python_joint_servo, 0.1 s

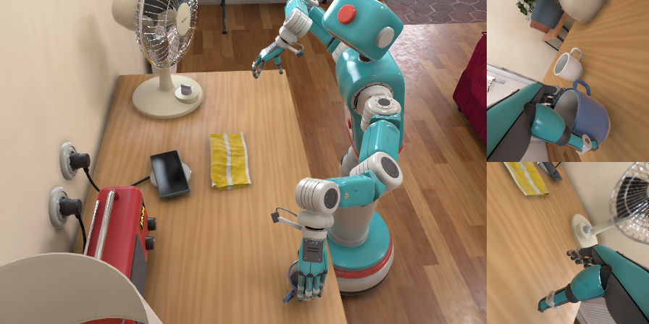R joints 132 56 -84 135 -93 87 -109, 326 -100 833, 0 0 -100, 99 17 0, 63, tips 10 -8 81, 14 68 83, 2 70 83, -8 70 80, -18 67 69. L joints 102 76 -55 53 36 -87 45, 332 554 816, 2 8 -100, -18 -98 -8, 62, tips 10 9 80, 14 -66 83, 2 -61 83, -8 -60 80, -18 -61 71. Torso joints 111. Camera 466 927 1507, -5 -70 -71, -100 6 0
right.servo_j([2.310, 0.971, -1.475, 2.357, -1.625, 1.513, -1.896])
right.gripper.move(0.063)
right.move_thumb(0.010, -0.008, 0.081)
right.move_index(0.014, 0.068, 0.083)
right.move_middle(0.002, 0.070, 0.083)
right.move_ring(-0.008, 0.070, 0.080)
right.move_little(-0.018, 0.067, 0.069)
left.servo_j([1.777, 1.320, -0.956, 0.922, 0.636, -1.516, 0.792])
left.gripper.move(0.062)
left.move_thumb(0.010, 0.009, 0.080)
left.move_index(0.014, -0.066, 0.083)
left.move_middle(0.002, -0.061, 0.083)
left.move_ring(-0.008, -0.060, 0.080)
left.move_little(-0.018, -0.061, 0.071)
torso.move(0.111)

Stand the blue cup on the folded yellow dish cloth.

right.move_thumb(0.010, -0.007, 0.082)
right.move_index(0.014, 0.069, 0.083)
right.move_ring(-0.008, 0.069, 0.080)
right.move_little(-0.019, 0.068, 0.067)
left.servo_j([1.833, 1.290, -0.946, 0.886, 0.594, -1.541, 0.751])
left.gripper.move(0.045)
left.move_thumb(0.009, -0.003, 0.082)
left.move_index(0.014, -0.059, 0.084)
left.move_middle(0.002, -0.052, 0.082)
left.move_ring(-0.008, -0.058, 0.080)
left.move_little(-0.018, -0.059, 0.072)
